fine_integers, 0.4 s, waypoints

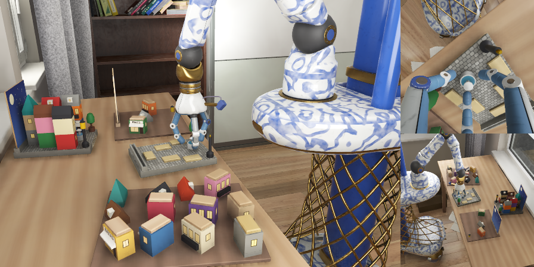R 377 -83 48, -3 0 -100, 90 43 -2, 48, tips 0 -32 147, 28 16 146, -28 16 146. Base. Camera 617 835 447, -26 -89 -37, -96 28 -1
37657,-8262,4814,-16650,-26369,190,4804,0,-3196,14657,2770,1594,14637,-2790,1596,14649,0,0,0

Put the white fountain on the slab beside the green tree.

37655,-8227,5355,-16745,-26530,30,4786,0,-3193,14663,2820,1633,14659,-2840,1636,14669,18,1,2
